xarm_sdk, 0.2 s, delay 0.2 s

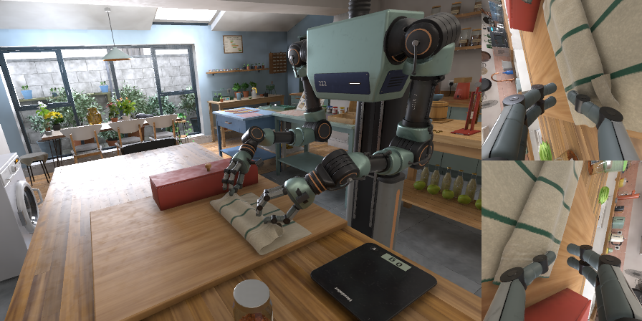R 507 -102 88, 69 45 -56, 47 31 83, 16, tips 0 -18 146, 12 16 146, -12 15 147. L 507 107 87, 69 -46 -56, -46 31 -83, 16, tips 0 17 146, 12 -16 147, -12 -16 147. Base. Camera 859 660 463, -44 -84 -31, -87 48 -6
right.set_servo_cartesian([506.6, -102.0, 87.7, 124.2, 0.2, 123.1])
right.set_gripper_position(110)
right.move_thumb(0.0, -17.8, 145.7)
right.move_index(11.5, 15.9, 146.4)
right.move_middle(-11.5, 15.5, 146.8)
left.set_servo_cartesian([506.8, 107.4, 87.2, -123.9, 0.2, -123.7])
left.set_gripper_position(108)
left.move_thumb(0.0, 17.3, 145.6)
left.move_index(11.5, -15.8, 146.6)
left.move_middle(-11.5, -15.6, 146.6)
base.move(0.0, 0.0, 0.0)

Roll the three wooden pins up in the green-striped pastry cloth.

right.set_servo_cartesian([548.6, -102.3, 82.8, 124.3, 0.2, 121.8])
right.set_gripper_position(105)
right.move_thumb(0.0, -17.1, 146.2)
right.move_index(11.5, 16.6, 146.4)
right.move_middle(-11.5, 15.8, 146.5)
left.set_servo_cartesian([549.1, 107.5, 82.1, -124.0, 0.2, -122.4])
left.set_gripper_position(102)
left.move_thumb(0.0, 16.3, 145.6)
left.move_middle(-11.5, -16.5, 146.7)
